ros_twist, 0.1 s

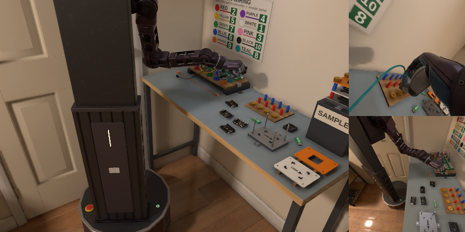R 107 -605 940, -6 -57 -82, -23 -79 57, 3, tips 16 27 90, 15 48 92, 6 38 53, -9 36 47, -18 35 42. Base. Camera -1058 -228 1446, 85 -4 -53, -4 -100 1

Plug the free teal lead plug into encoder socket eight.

twist: {linear: {x: 0.095, y: -0.081, z: 0.010}, angular: {x: -0.22, y: -0.21, z: 0.90}}
gripper: {position: 0.000}
thumb: {thumb_x: 0.000, thumb_y: 0.000, thumb_z: 0.000}
index: {index_x: 0.000, index_y: 0.000, index_z: 0.000}
middle: {middle_x: 0.000, middle_y: 0.000, middle_z: 0.000}
ring: {ring_x: 0.000, ring_y: 0.000, ring_z: 0.000}
little: {little_x: 0.000, little_y: 0.000, little_z: 0.000}
cmd_vel: {linear: {x: 0.000, y: 0.000}, angular: {z: 0.00}}
